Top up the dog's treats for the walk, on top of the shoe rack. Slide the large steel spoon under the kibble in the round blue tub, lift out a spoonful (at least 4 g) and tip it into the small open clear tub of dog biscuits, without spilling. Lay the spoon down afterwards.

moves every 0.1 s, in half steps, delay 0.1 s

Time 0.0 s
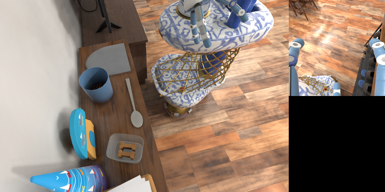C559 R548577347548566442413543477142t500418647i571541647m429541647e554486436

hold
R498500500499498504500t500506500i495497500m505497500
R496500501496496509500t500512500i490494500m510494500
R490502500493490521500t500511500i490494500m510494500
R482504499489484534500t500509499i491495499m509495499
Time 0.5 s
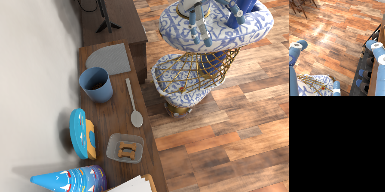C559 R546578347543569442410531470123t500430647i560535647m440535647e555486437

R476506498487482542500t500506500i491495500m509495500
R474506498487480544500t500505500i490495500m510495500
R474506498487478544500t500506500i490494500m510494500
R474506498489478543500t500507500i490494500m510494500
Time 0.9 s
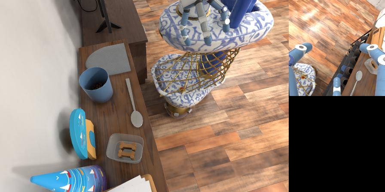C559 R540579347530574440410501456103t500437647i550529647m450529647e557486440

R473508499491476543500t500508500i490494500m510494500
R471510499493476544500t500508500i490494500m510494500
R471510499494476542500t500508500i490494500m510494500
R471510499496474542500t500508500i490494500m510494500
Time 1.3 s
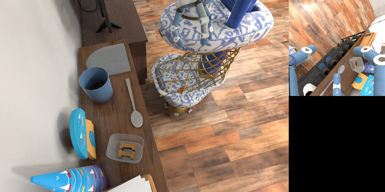C559 R534581346517578439424471442078t500447647i538522647m462522647e558486441

R469512500498474543500t500508500i489494500m511494500
R469514499498474543500t500511500i494497500m506497500
R468514498500472541500t500512500i495497500m505497500
R467514500502472540500t500512500i497498500m503498500
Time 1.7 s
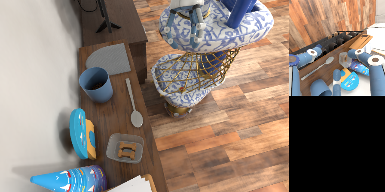C559 R526585346503580440455448428053t500461647i528517647m472517647e557486439

R465516499502472540500t500501499i497498499m503498499
R465518499504470540500t500508497i487492495m513492495
R465520499507470539500t500503500i499500500m501500500
R465520499507470539500
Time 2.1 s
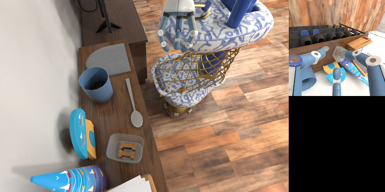C559 R519588346493581442485442420037t500468645i521512644m479512644e554486436

R465520499509468537500t500502501
R465522499510468535500
R463524499512466534500
R463524499514466534500i501500500
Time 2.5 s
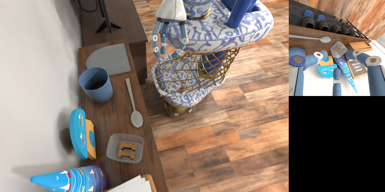C559 R511593345485582445521448417044t500469646i526515647m474515647e550486430

R461526499515466533500
R463528499515466531500
R464528497517464529500
R464528497519462530500
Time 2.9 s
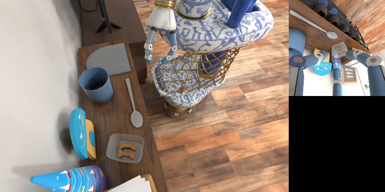C559 R502599345479584450553467422044t500470646i526515647m474515647e546487422

R462530497520462526500
R464532497521462524500
R464534497521462522500
R466534498522462520500
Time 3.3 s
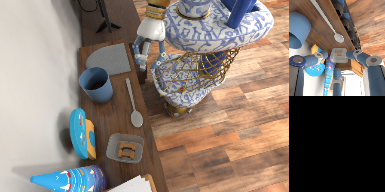C559 R494606344477587457578490438044t500470646i526515647m474515647e540490413

R466536498523460516500
R466536496526460513500
R467536494526460511500e483524444
R471538493525460508500e481528446
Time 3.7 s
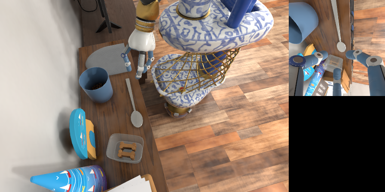C559 R487614343479592467593509465044t500470646i526515647m474515647e535494402

R473540493526460504500
R473540493527458501500
R477542492528458497500
R477544492527460492500
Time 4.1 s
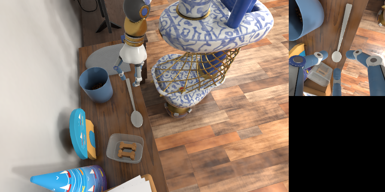C559 R481623342487597482599513498044t500470646i527515647m474515647e528502391

R482542491525464490500
R485540492524470487500
R492530492517478488500
R493520494511488490500
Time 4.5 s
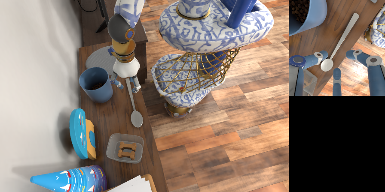C559 R478632340498600497597503523044t500470646i527515647m474515647e520512383

R497510497505494495500
R500504498502498499500
hold
hold
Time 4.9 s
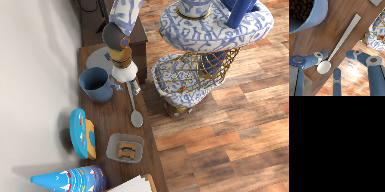C559 R478633340500600500597500525044t500470646i527515647m474515647e519514381

R500502502m500499500
R501512502t500504500i496498500m503498500
R504524501500502500500
R506536501500504500500t500500501i499499500m501499500e498518483
R506546501500504500500t500505498i492495497m508495497
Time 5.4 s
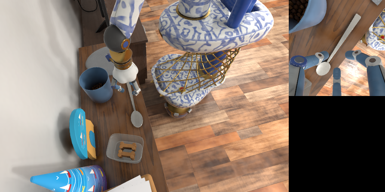C559 R478638340500600500597500524038t500473646i524514647m476514647e518517379

R506554501t500501500i499499500m501499500
R502552500500502502500t500504499i495497499m505497499
R502538500t500499501i502502501m498502501
R502522500
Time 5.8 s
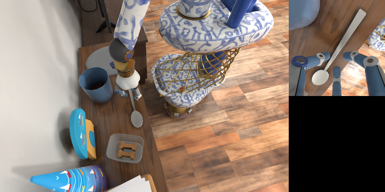C559 R479648340500600501597500522030t500475646i520511646m480511646e515523375

R500510502498500500500i503502501m497502501
hold
R500500500
hold
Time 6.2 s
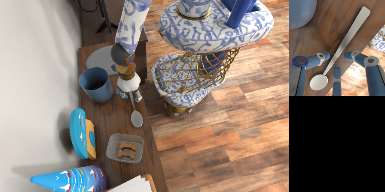C559 R479650340500600500597500522035t500474646i522513647m478513647e515524375

hold
R500502502
R498506501502500500500
R498508501
R500508500
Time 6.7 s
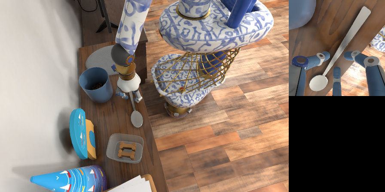C559 R479651341500600500597500523035t500474646i522513647m478513647e514525375

R502510500
R502510500
R500508500
R500508500
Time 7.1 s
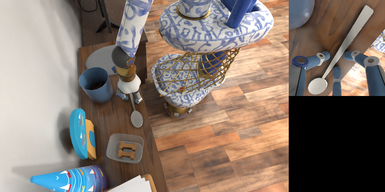C559 R479653341500600500597500523035t500474646i522513647m478513646e514526374

R500498502
hold
R500500500
hold
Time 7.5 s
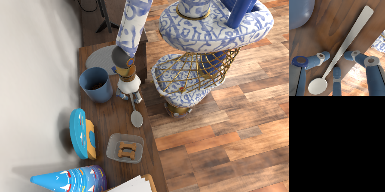C559 R479653341500600500597500523036t500474646i523513647m478513646e514526374

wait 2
Rt500505500i496497500m504497500
hold
Rt500505500i496497500
Rt500505500i495498500m504498500
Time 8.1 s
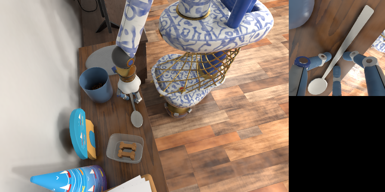C559 R479653341500600500597500522027t500479646i519511647m481511646e514526374

Rt500504500i495498500m504498500
Rt500505500i495497500m504498500
Rt500505500i495497500m504498500
Rt500505500i495497500m504498500
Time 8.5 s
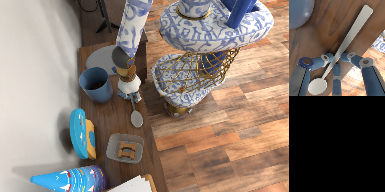C559 R479653341500600501597500522016t500485647i514508647m485509647e514526374

Rt500499500i495497500m504498500
Rt500499500i495496500m504497500
Ri495496499m504497500
Ri494496499m505497500
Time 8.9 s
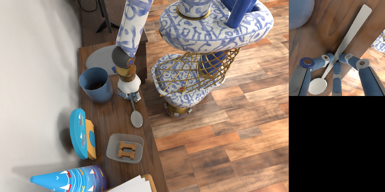C559 R479653341500600501597500522010t500484647i509506647m489506647e514526374

Ri494496499m505497499
Rm505496499
Rt500507497i493495496m507495496
Ri493494494m508495495
Rt500508497i492494495
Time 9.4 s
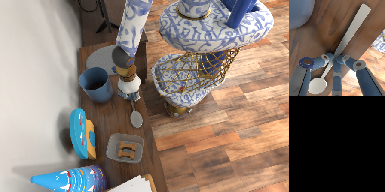C559 R479653341500600501597500522004t500485647i505504647m493504647e514526374

Rt500506498i492494495m508495495
Rt500505498i491494495m509495495
Rt500506497i490494493m510494494
Rt500507497i489493493m511494494
Rt500508497i488492492m512493493
R500506502t500509496i487492491m513493492
R500508502i486491490m514492490
Rt500510495i485490490m515491490
Rt500511494i484490488m516490489
Ri483489488m517490488
Rt500512493i482488486m518489487
Rt500513493i481488486
Rt500514493i480487485m519488486
Rt500515492i479487484m520488485
Ri478486483m521487484
Rt500516491i478486482m522487483
Rt500517490i477485481m523486482
Rt500518490i476485480m524486481
Rt500519489i475484479m525485480
Ri474484478m525485479
Rt500520488i473483477m526484478
Rt500521487i473483475m527484476
Ri472482475m528483476
Rt500522486i471482473m528483474
Rt500523485i471481472m529482473
Ri470481471m530482472
Rt500524484i469481470m531481471
Rt500525484i468480469m531481470
